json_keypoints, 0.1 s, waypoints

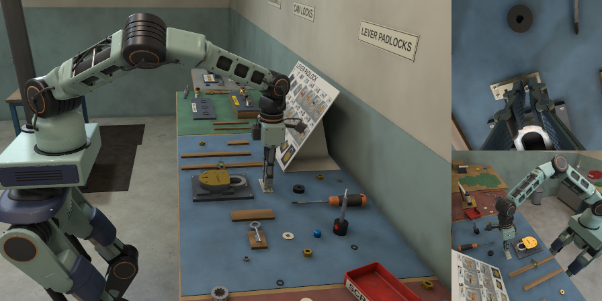R 608 -79 38, 1 0 -100, -2 -100 0, 8. Base. Camera 362 -1042 590, 11 90 -43, 99 -12 1
{"arm": {"points": [606.5, -79.5, 157.6, 607.9, -65.0, 37.6, 607.2, -93.2, 37.5]}, "base": [0.0, 0.0, 0.000]}

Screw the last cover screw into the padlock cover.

{"arm": {"points": [606.9, -80.2, 159.0, 608.0, -65.2, 39.2, 607.2, -92.9, 38.9]}, "base": [0.2, 0.8, -0.001]}
